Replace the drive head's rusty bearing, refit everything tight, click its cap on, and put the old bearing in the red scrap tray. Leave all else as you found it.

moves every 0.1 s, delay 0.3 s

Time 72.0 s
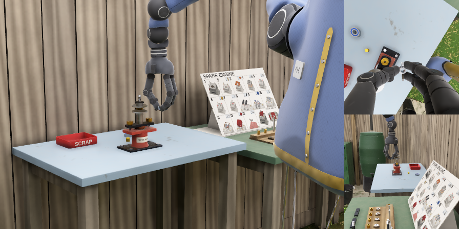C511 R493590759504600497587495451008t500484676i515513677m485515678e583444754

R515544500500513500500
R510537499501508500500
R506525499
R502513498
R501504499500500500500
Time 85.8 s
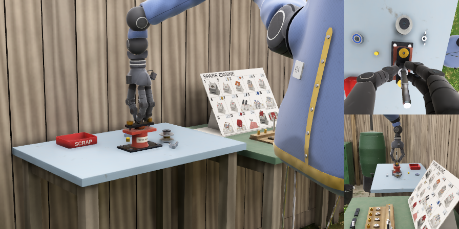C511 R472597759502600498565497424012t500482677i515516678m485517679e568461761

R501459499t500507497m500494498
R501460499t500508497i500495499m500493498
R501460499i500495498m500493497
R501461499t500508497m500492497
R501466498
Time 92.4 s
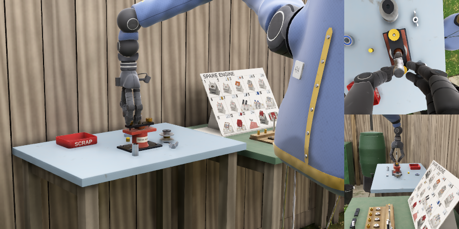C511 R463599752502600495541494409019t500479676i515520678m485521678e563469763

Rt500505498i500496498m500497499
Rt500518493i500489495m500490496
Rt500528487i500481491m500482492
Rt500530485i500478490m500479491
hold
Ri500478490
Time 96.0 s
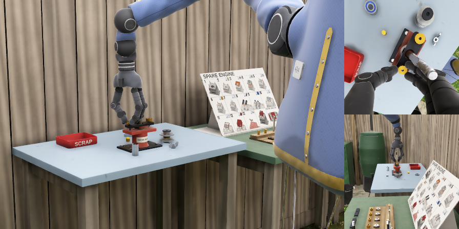C511 R463599752504600498590495456017t500479676i515518678m485519677e558464760

hold
R503489500500503500500
R505479501500506500500
R511473505500514500500
R518475510500523500500
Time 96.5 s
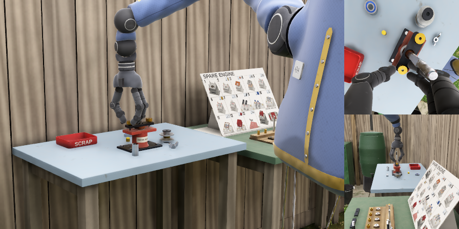C511 R463599752504600498590495456028t500474676i515525678m485524678e558464760

R523481515500528500500
R524488519500529500500
R525497521500529500500
R525505522500527500500
R520516517500520500500
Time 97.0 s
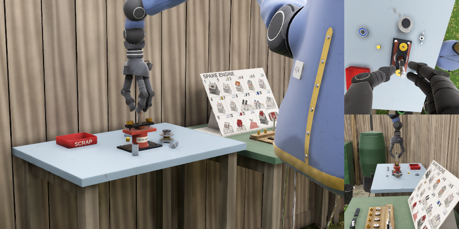C511 R471588757503600497568495427028t500474676i515525678m485524678e568457759

R512524510500512500500
R506522504500506499500
R502514501
R501506500
R501502499
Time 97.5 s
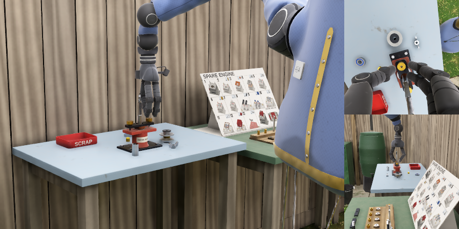C511 R480595766502600495536495407028t500474676i515525678m485524678e578459761

hold
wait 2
Rt500504500i500495500m500495500
hold
Rt500504500m500495500
Rt500504500i500495500m500494500
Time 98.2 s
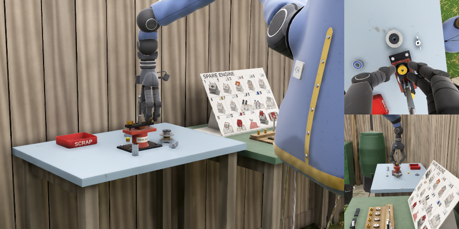C511 R480599766502600495536495407028t500474676i515525678m485524678e576461762

Rt500504500i500495500m500495500
Rt500504500i500495500m500494500
Rt500499500i500495500m500499499
Ri500499500m500500499
Rt500509497i500494498m500491497
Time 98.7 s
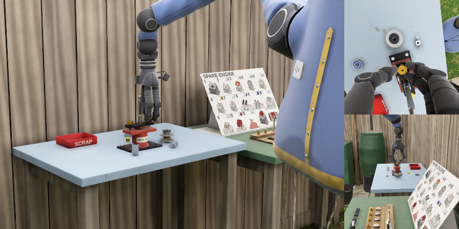C511 R480599766502600495536495407016t500480676i515518678m485518679e576461762

Rt500521492i500486494m500483494
Rt500522491i500484493m500482493
Ri500484493m500482493
hold
hold
R501499499500493500500
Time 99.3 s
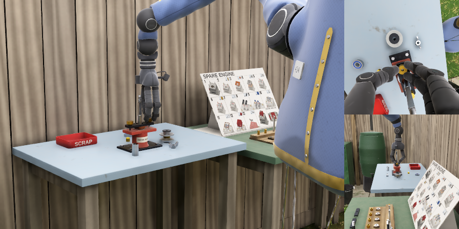C511 R480599766502600495536495407010t500482676i515514678m485515678e576461762

R501499499500486500500
R501499499500483500500t500521490i500483493m500482492
R501499499500483501500t500524488i500481491m500480491
R501499499500483501500t500527486i500479490m500478490
R501499499500483500500t500528485i500478489m500477489
R501499499500483500500i500478490
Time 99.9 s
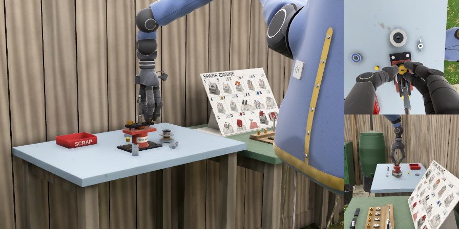C511 R480599766503600495553494415010t500482676i515514678m485514678e575460761

R501499499500483500500t500528486
R502499499500483500500
R502499499501485500500
R502499499501491500500
R502499499500496500500
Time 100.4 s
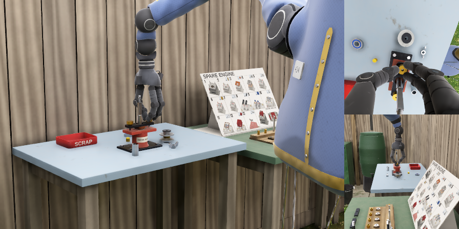C511 R480599766504600496576494436009t500483676i515514677m485514678e573457760

hold
hold
R501498499
hold
hold
hold
